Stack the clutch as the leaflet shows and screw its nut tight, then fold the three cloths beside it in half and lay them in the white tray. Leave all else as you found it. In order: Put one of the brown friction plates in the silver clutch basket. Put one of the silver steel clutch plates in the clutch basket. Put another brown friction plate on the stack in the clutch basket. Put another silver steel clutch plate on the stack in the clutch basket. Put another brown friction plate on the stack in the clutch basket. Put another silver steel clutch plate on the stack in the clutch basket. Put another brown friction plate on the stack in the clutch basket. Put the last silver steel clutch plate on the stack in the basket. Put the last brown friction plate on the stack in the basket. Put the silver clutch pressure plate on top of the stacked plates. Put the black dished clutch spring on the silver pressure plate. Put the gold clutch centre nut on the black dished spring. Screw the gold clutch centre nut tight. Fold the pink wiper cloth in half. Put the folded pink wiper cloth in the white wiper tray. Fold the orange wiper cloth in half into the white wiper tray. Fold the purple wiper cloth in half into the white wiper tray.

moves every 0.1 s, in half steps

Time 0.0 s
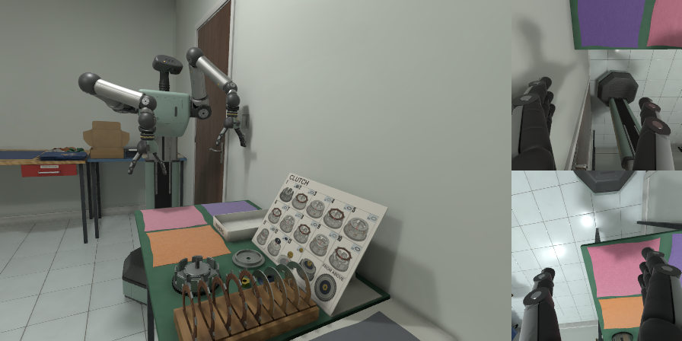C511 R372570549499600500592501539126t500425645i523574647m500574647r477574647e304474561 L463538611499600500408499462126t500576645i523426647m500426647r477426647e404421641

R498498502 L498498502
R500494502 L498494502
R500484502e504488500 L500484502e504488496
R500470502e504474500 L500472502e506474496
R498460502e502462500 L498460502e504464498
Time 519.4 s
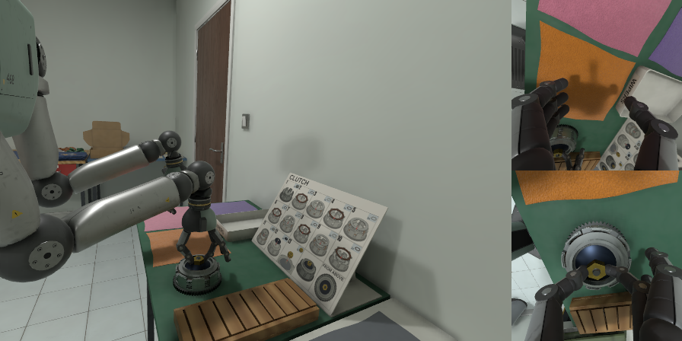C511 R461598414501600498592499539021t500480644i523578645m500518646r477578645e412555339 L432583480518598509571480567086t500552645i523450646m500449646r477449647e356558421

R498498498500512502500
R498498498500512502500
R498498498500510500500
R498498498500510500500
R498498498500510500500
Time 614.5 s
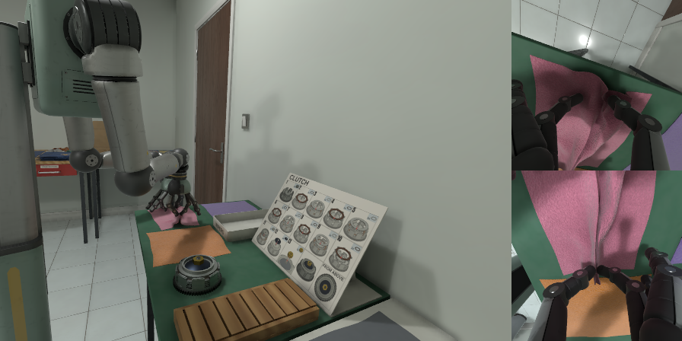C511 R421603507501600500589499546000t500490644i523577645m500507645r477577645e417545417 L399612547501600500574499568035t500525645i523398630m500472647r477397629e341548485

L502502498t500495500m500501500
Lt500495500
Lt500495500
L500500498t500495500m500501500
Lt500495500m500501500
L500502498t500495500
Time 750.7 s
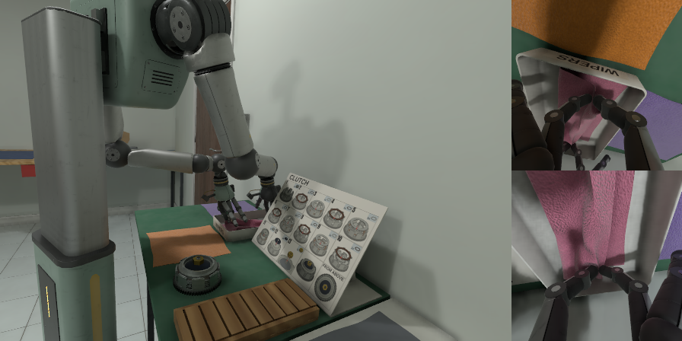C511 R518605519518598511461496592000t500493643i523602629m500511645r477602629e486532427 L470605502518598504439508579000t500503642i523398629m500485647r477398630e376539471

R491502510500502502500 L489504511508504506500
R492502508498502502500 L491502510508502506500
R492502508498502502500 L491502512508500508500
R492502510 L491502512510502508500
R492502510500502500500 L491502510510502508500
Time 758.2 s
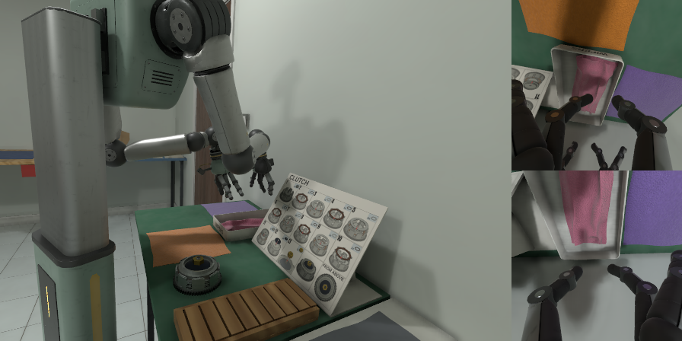C511 R512577525526597505455508589037t500469645i523602629m500524646r477602629e484530435 L468578504521598505447507585028t500532645i523398629m500487647r477398630e371539476

hold
hold
L498498498
Rt500498500m500497501
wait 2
Rm500497500
Rm500496500
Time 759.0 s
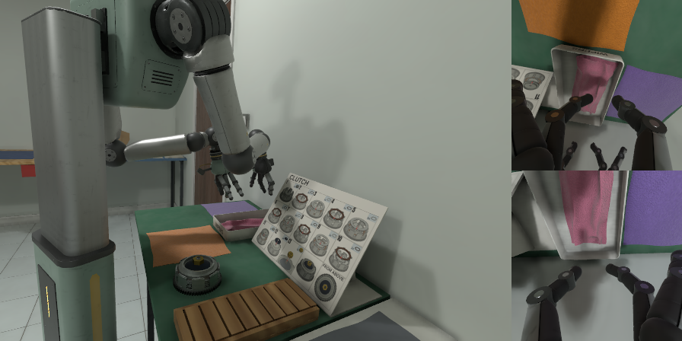C511 R512577525526597505455508589036t500468645i523602629m500521647r477602629e484530435 L468578503521598505447507585028t500532645i523398629m500487647r477398630e371539476

Rm500496500
Rm500496500
Rm500496499
Rm500495499
hold
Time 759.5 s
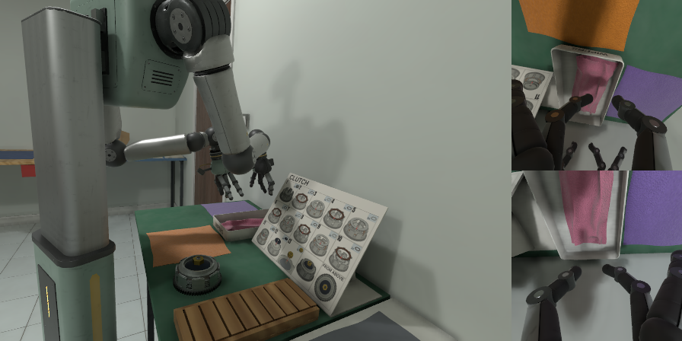C511 R512577525526597505455508589030t500468645i523602629m500515647r477602629e484530435 L468578503521598505447507585028t500532645i523398629m500487647r477398630e371539475

hold
Rm500499500 B497501500
B489505500
B478511500
L492496494500500498500 B466517500
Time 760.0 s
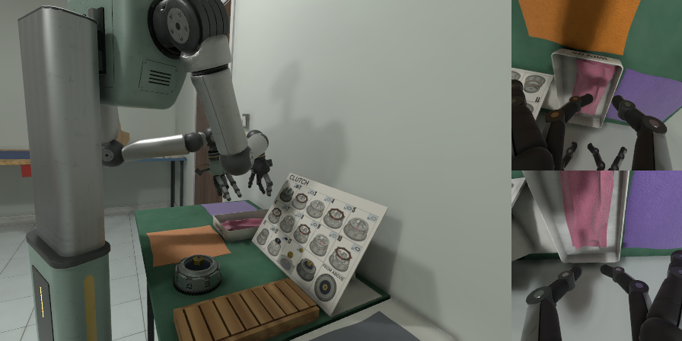C511 R509578523525597504455508589028t500468645i523602629m500513646r477602629e479530432 L464579501521598505447507585028t500532645i523398629m500487647r477398630e366539473

L488494495 B457521500
B450524500
B446526499
B444527499
B445527500
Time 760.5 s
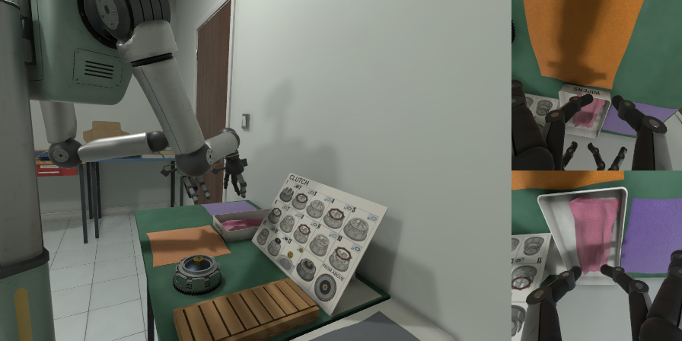C511 R480577508526596505455508589028t500467645i523602629m500513646r477602629e452530418 L436578486522597505447507585028t500532645i523398629m500487647r477398630e339539458

B448525500
B455522500
B462519500
B472514500
B484508500
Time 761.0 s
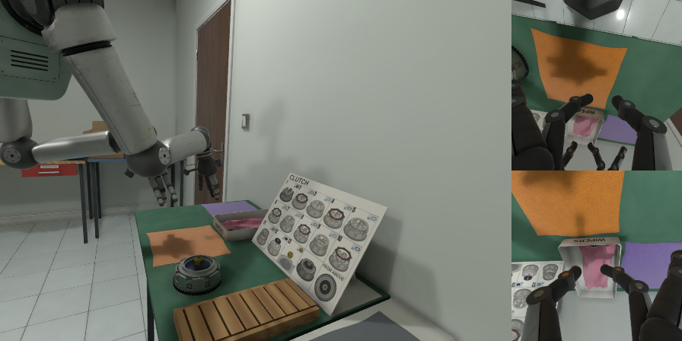C511 R457577496526596505455508589028t500467645i523602629m500513646r477602629e429530406 L412578475522597505447508585028t500532645i523398629m500487647r477398630e317539446

hold
hold
hold
hold
hold
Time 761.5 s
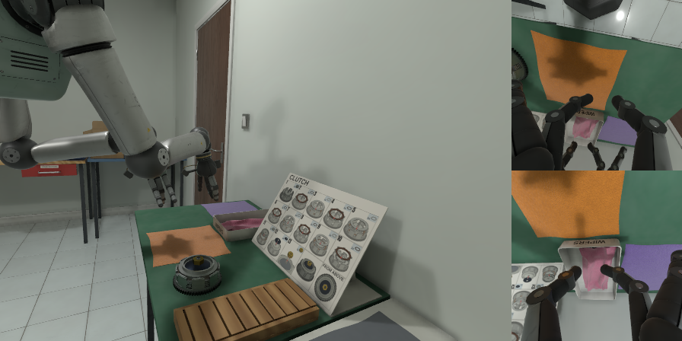C511 R457578496525597504455508589028t500467645i523602629m500513646r477602629e428530406 L413578475522598505447507585028t500532645i523398629m500487647r477398630e315539446

hold
hold
hold
hold
hold
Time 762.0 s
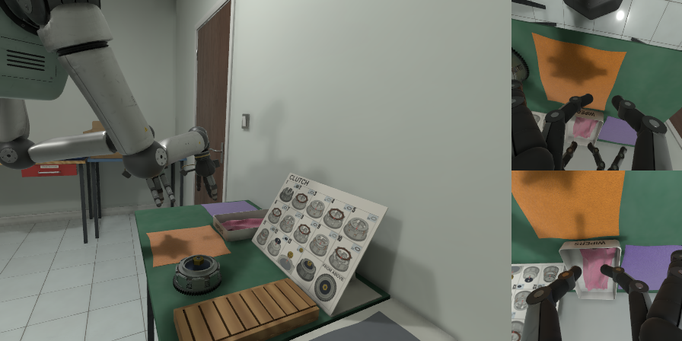C511 R456578496526597504455508589028t500467645i523602629m500513646r477602629e428530406 L412578474522597505447507585028t500532645i523398629m500487647r477398630e315539446

R496504500500500502500 L496504498500502502500
R492510500500502504500 L494512498500504504500
R490518504500502506500 L492520500498504504500
R490524508500502510500 L492526500496506506500
R490532508501502512500 L492532500496508508500
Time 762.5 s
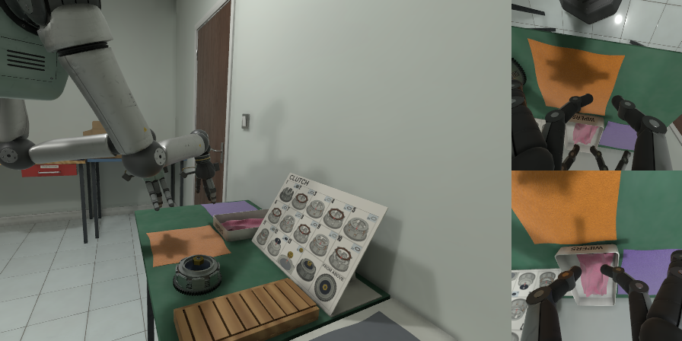C511 R455582497521598504456506589028t500467645i523602629m500513646r477602629e426530407 L411583474518598503450507586028t500532645i523398629m500487647r477398630e316539444

R488538509501502512500 L490538500498508508500
R488540509501502512500 L488542503498508508500
R488540509501502512500 L490542502496506508500
R490540506501500512500 L492540500496504508500
R492542506502500510500 L492540500496504508500
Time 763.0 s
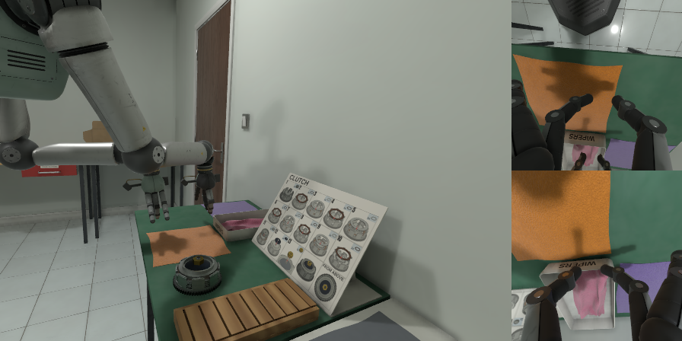C511 R452593500509600504456501590028t500467645i523602629m500513646r477602629e424528412 L408594475510599499455506589028t500532645i523398629m500487647r477398630e318539443

R494542506502500510500 L492540500498504506500
R496542504500500510500 L494542500498502506500
R496540502500500508500 L494540502498500506500
R496538502500498506500 L494538502498500504500
R496536502500498506500 L496534498498500504500
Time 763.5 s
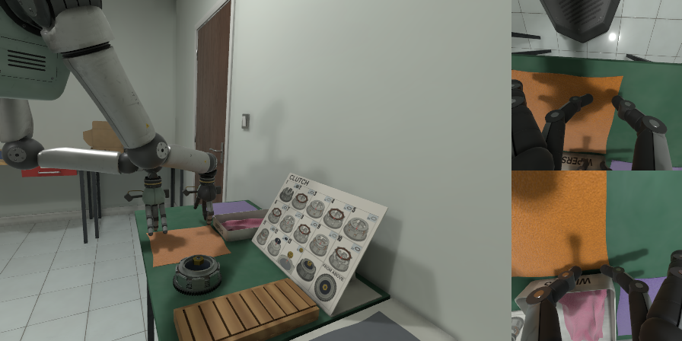C511 R451605501501600504456497590028t500467645i523602629m500513646r477602629e426525416 L407606476504600496456505590028t500532645i523398629m500487647r477398630e321539443

R498528500500500504500 L498528498
R498520498 L496520500500500502500
R498514498500500502500 L496514500
R498506500
hold
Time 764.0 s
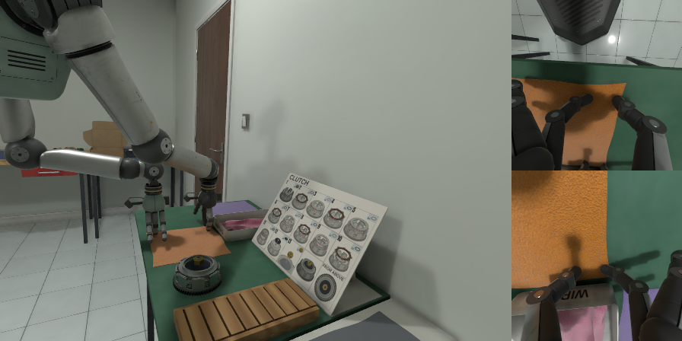C511 R451611502498600504456496590028t500467645i523602629m500513646r477602629e427523419 L406611476502600496456505590028t500532645i523398629m500487647r477398630e323539444

hold
L498500498
hold
hold
hold
R500502496 L500502500
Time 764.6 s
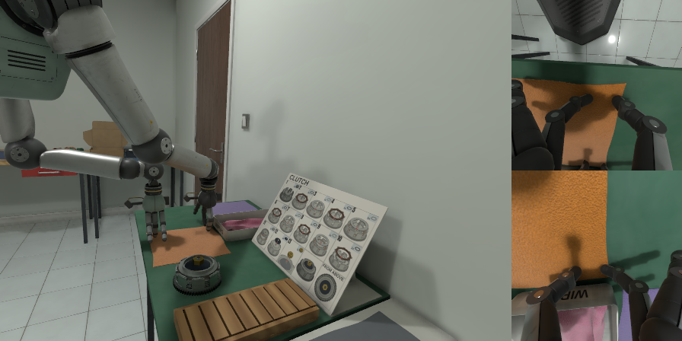C511 R451611502498600504456496590028t500467645i523602629m500513646r477602629e427523419 L406612476502600496456505590028t500532645i523398629m500487647r477398630e322539444

R500506494 L500506500
R500506496
R500506496 L498504498
Rt500498501
Rt500497502 L498504498498500500500t500501500
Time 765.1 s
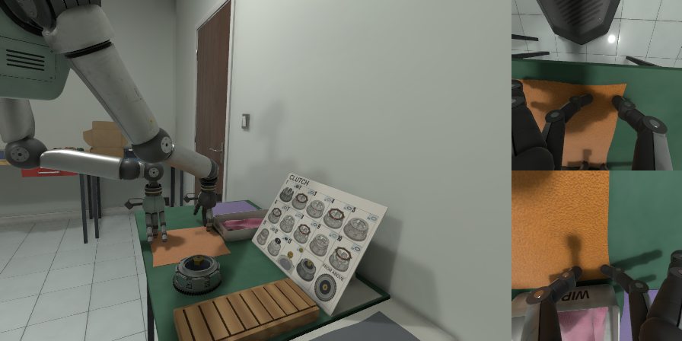C511 R451612502498600503456496590027t500468644i523602629m500513646r477602629e427523419 L406612476502600496456504590028t500532645i523398629m500487647r477398630e323539444

R500504498
Rt500496502
R500504496 L498502498t500502501
Rt500496501
Rt500496500
R500504496
Rt500496499 L498504500t500501501
Rt500496499
Rt500496499
Lt500502501
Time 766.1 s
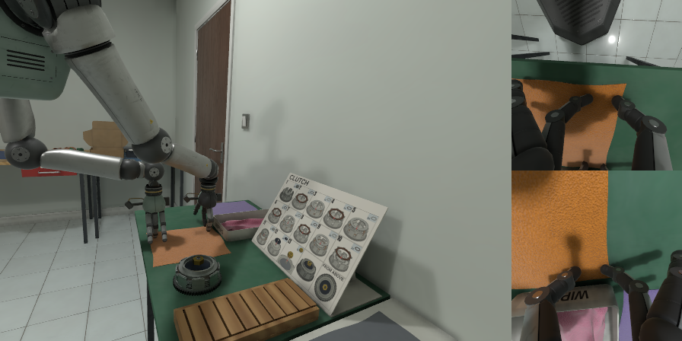C511 R451612502498600504456496590029t500466644i523602629m500513646r477602629e427523420 L406612476502600496456505590027t500532645i523398629m500487647r477398630e323539444

Rt500498500
R500500496t500500501
Rt500502502 L498504498t500503500
R500502496498500498500t500503502 L498504498502500500500
R498504498496500498500t500503502 L498506498504500502500
R498504500496500498500 L498504498504500502500t500503500
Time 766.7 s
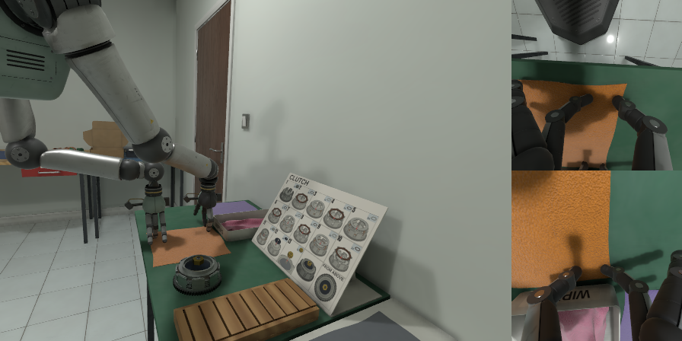C511 R451612501499600502456498590028t500468645i523602629m500513646r477602629e427522420 L406612475501600498456502590028t500533645i523398629m500487647r477398630e323539445

R498504500496500498500 L498504498502500502500
Rt500500501 Lt500502500
Rt500499500 Lt500499500
Rt500499498 Lt500498500
Rt500497498
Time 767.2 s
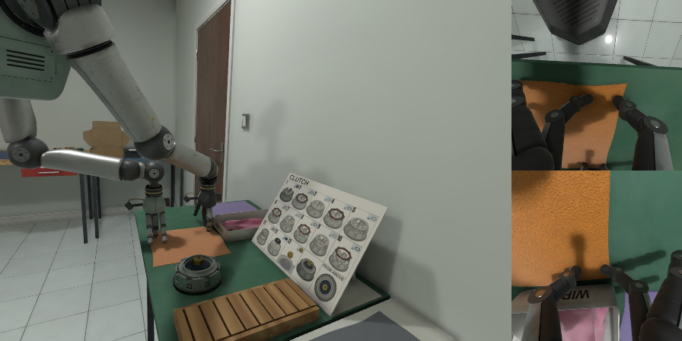C511 R451612502500600500456500590028t500467645i523602629m500513646r477602629e427521422 L406612475501600499456501590029t500534645i523398629m500487646r477398630e323539446

R498504498t500497498 Lt500497500
Rt500498499 Lt500497500
Rt500501500 Lt500493500
Lt500497502
Rt500502501
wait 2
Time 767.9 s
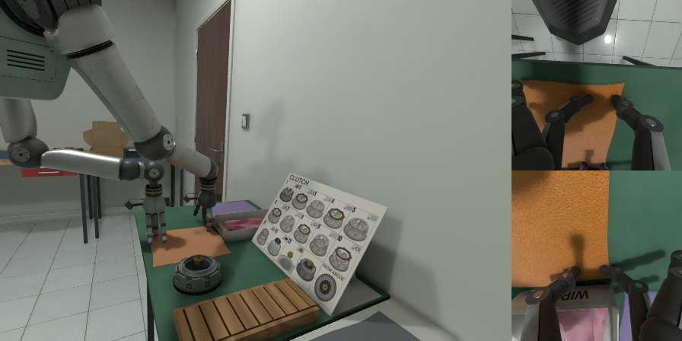C511 R451612502500600500456500590027t500467645i523602629m500512646r477602629e427521422 L406612476500600499456501590026t500530647i523398629m500487647r477398630e323539446

hold
Rt500501501
Lt500499500
hold
hold
Rt500507500
Rt500504502
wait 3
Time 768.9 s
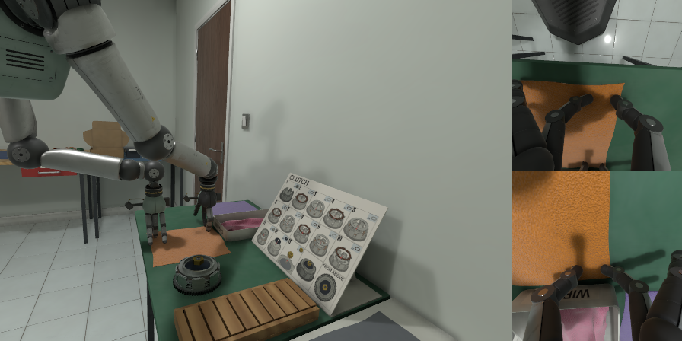C511 R451611501501600499456501590026t500469647i523602629m500513646r477602629e427521422 L406612476500600500456500590025t500530646i523398629m500487647r477398630e323539447

hold
hold
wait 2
R498506500500500500500 L498504496500500500500
L500504496502500502500
R498506500500500500500
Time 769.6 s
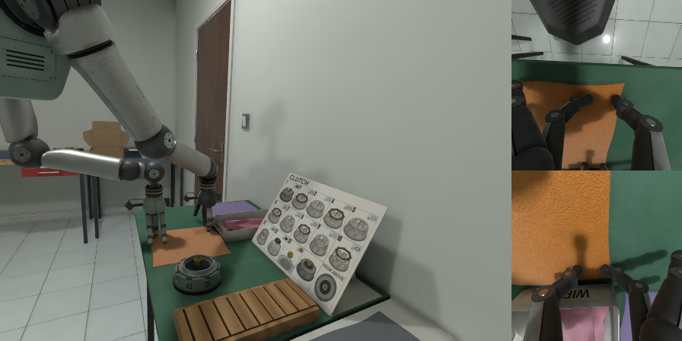C511 R451611502501600498457502590026t500469647i523602629m500513646r477602629e427520423 L406612476499600501456499590025t500531647i523398629m500487647r477398630e322539448

R498506500500500500500 L498504498500500500500
hold
L498504498500500500500
R498504498
hold
hold
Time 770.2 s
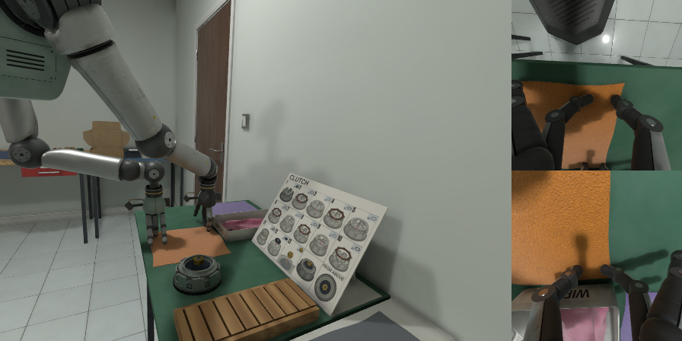C511 R451611502501600497457503590026t500469647i523602629m500513646r477602629e428520423 L406612476499600502456498590025t500531647i523398629m500487646r477398630e322539448

Lt500491499
Lt500492499
hold
hold
Lt500496500
Lt500495500
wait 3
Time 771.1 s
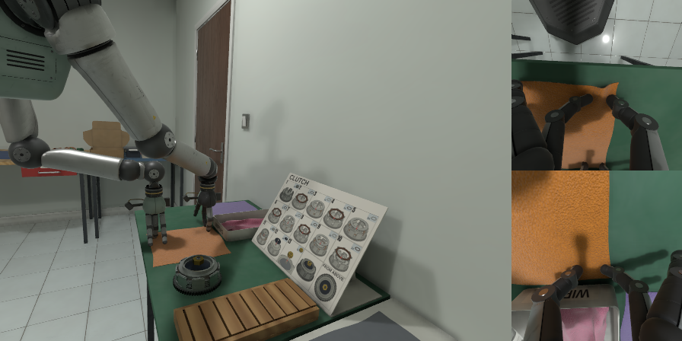C511 R451611502501600497457503590026t500469647i523602629m500513646r477602629e428520423 L406612476499600502456498590019t500523646i523398629m500487647r477398630e322539448

hold
Rt500511498
Rt500512497
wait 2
Rt500506499
Rt500505499
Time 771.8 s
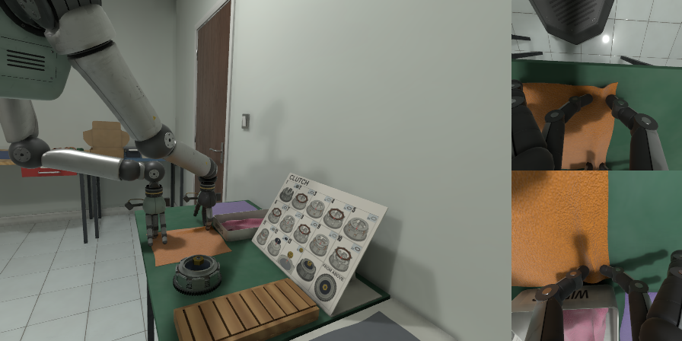C511 R451612502501600498457502590015t500480645i523602629m500512646r477602629e427520423 L406612476499600502456498590019t500523646i523398629m500487647r477398630e322539448

Rt500505499
Rt500505499
Rt500504499
hold
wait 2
Lt500489497
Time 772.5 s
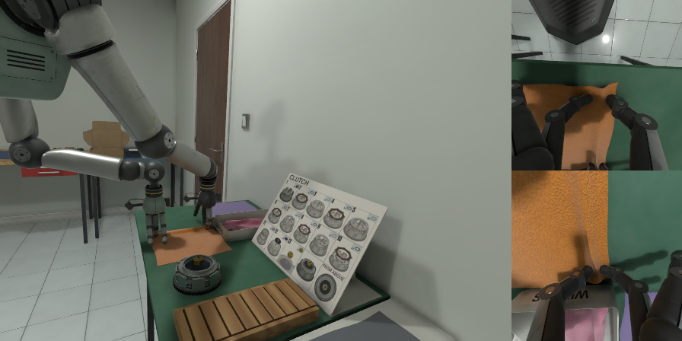C511 R451612502501600498457502590009t500485644i523602629m500512646r477602629e427520423 L406612476499600502456498590018t500523646i523398629m500487647r477398630e322539448

Lt500488496
hold
hold
hold
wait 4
Rt500509497
